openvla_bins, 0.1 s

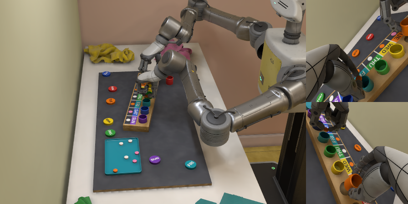R -8 -132 1908, 0 84 54, -88 25 -40, 29, tips 15 28 134, 26 74 135, 7 73 135, -11 44 65. L -28 -25 1759, -5 83 56, 93 25 -28, 2, tips 18 -37 122, 19 -64 124, 7 -47 73, -11 -44 65. Base. Camera 1015, 0 -84 -54

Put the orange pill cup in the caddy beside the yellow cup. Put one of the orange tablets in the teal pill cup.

129 131 130 128 128 128 36 129 129 128 128 128 128 128 128 128 128 128 128 127 130 130 128 128 128 1 128 128 128 128 128 128 128 128 128 128 128 128 128 128 128
